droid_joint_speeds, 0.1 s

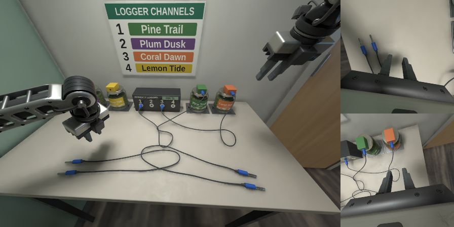R joints 113 55 -85 96 -90 94 40, 505 -281 1094, 40 0 -92, 2 -100 0, 28. L joints 77 63 -76 125 -111 109 125, 387 308 902, 14 34 -93, 93 -37 1, 28. Torso joints 345. Base. Camera 125 5 1229, 78 5 -63, 6 -100 0

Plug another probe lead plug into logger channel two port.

[0.00, -0.01, 0.00, 0.00, 0.00, 0.00, 0.01, 0.75, -0.14, 0.32, 0.07, 0.25, 0.15, 0.11, 0.69, 0.74, -0.001, 0.000, 0.000, 0.00]
